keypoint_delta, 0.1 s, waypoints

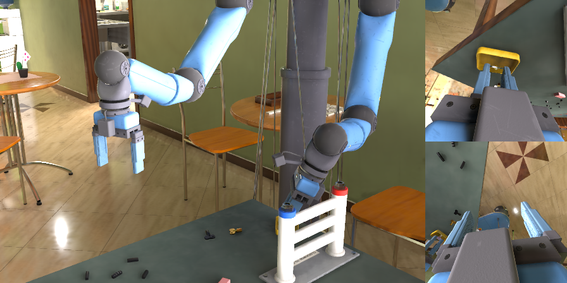R -221 396 1046, 0 100 0, -88 0 48, 94. L 169 547 1057, -42 91 5, -12 0 -99, 25. Camera 580, 0 31 95, 100 2 0

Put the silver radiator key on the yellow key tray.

R500500501501500499500501497 L505508499504500527499500477
